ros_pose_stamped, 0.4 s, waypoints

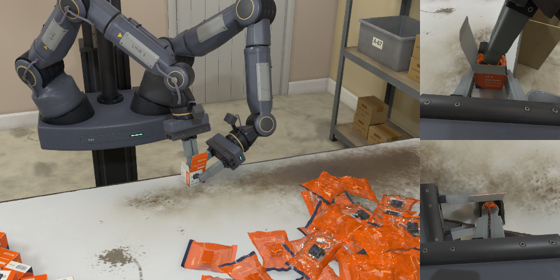R 467 174 59, 26 8 -96, 30 -95 0, 2. L 463 188 24, 27 -87 -40, -95 -30 0, 46. Camera 1595 -74 727, -86 22 -46, 25 97 0
right_pose: {position: {x: 0.4671, y: 0.1737, z: 0.0592}, orientation: {x: -0.979, y: -0.153, z: -0.135, w: 0.021}}
right_gripper: {position: 0.0020}
left_pose: {position: {x: 0.4635, y: 0.1876, z: 0.0235}, orientation: {x: 0.675, y: -0.494, z: 0.441, w: 0.325}}
left_gripper: {position: 0.0459}

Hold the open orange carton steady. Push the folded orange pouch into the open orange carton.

right_pose: {position: {x: 0.4671, y: 0.1734, z: 0.0369}, orientation: {x: -0.979, y: -0.153, z: -0.134, w: 0.020}}
right_gripper: {position: 0.0130}
left_pose: {position: {x: 0.4634, y: 0.1876, z: 0.0235}, orientation: {x: 0.675, y: -0.494, z: 0.441, w: 0.326}}
left_gripper: {position: 0.0450}
